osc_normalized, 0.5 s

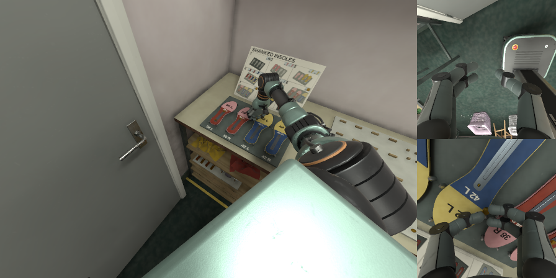R 467 -633 883, 0 0 -100, 47 88 0, 4, tips 0 -12 130, 12 11 131, -12 7 130. L 207 289 774, -3 13 -99, -11 -99 -12, 30, tips 0 24 145, 12 -23 147, -12 -23 147. Base. Head -36 52. Camera 112 -47 1512, 50 -36 -79, -59 -81 0

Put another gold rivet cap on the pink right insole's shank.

[0.152, 0.578, 0.001, -0.003, 0.000, -0.447, 1.00, 0.000, 0.000, 0.000, 0.000, 0.000, 0.000, 0.000, 0.000, 0.000, 0.000, 0.000, 0.000, 0.000, 0.000, 0.000, 0.52, 0.000, 0.000, 0.000, 0.000, 0.000, 0.000, 0.000, 0.000, 0.000, 0.000, 0.000, 0.000, 0.000, 0.000]
